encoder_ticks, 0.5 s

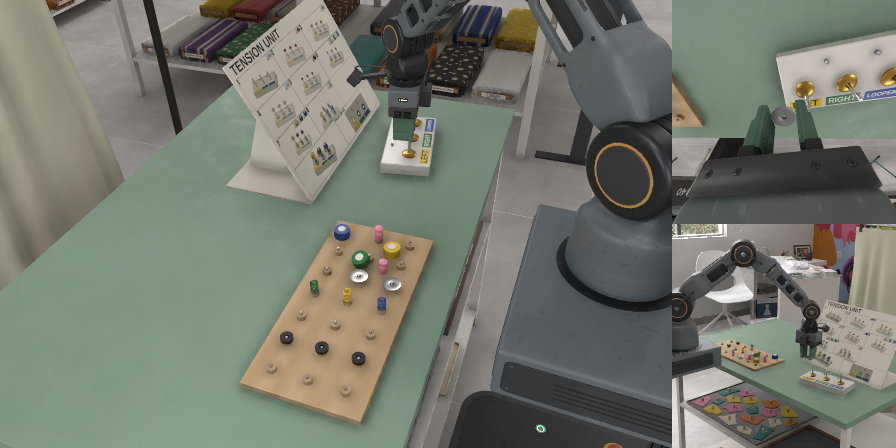R joints 38 44 91 0 45 -51, 458 -308 106, 0 1 -100, 22 -98 -1, 28. Torso joints 496. Base. Camera 153 664 701, 33 -70 -63, -92 -40 -4
2478,2551,3089,2052,2557,1473,28,496,0,0,2048

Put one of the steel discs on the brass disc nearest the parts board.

2511,2600,3028,2049,2567,1443,23,496,0,0,2048
